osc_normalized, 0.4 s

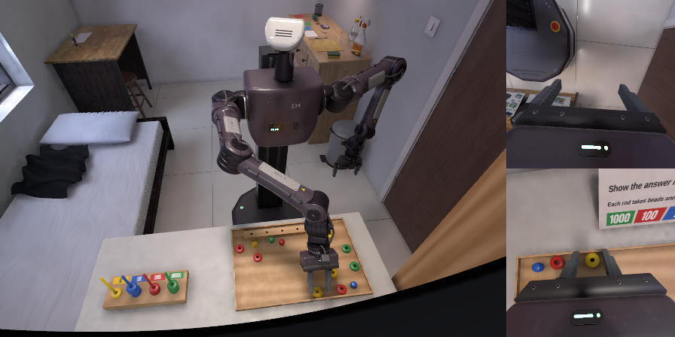R 678 18 820, 58 -1 -81, -2 -100 0, 44. L 53 380 644, 0 0 -100, 0 100 0, 110. Base. Camera 976 -221 1697, -70 8 -71, 12 99 -1

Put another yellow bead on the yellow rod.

[-0.001, -0.005, -0.015, 0.001, -0.003, 0.005, 0.21, 0.000, 0.000, 0.000, 0.000, 0.000, 0.000, -1.00, 0.000, 0.000, 0.000]
